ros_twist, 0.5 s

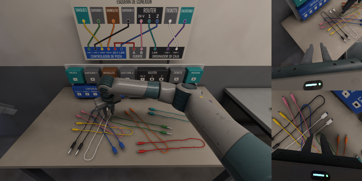R 617 164 63, 22 13 -97, 53 -85 0, 30. L 499 559 221, 47 -32 -82, -57 -82 0, 30. Base. Head 0 36. Camera 140 2 589, 81 0 -59, 0 -100 0

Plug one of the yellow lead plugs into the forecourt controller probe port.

right_twist: {linear: {x: 0.001, y: -0.002, z: 0.002}, angular: {x: 0.00, y: 0.00, z: 0.00}}
right_gripper: {position: 0.030}
left_twist: {linear: {x: 0.000, y: 0.000, z: 0.000}, angular: {x: 0.00, y: 0.00, z: 0.00}}
left_gripper: {position: 0.030}
cmd_vel: {linear: {x: 0.000, y: 0.000}, angular: {z: 0.000}}
head: {pan: 0.00, tilt: 0.00}
